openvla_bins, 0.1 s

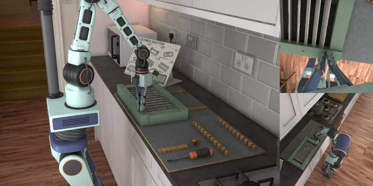R 6 68 1537, -1 93 36, 69 27 -67, 7. Base. Camera 712, 1 -93 -36

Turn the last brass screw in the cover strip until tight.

128 128 128 128 167 143 1 128 128 128
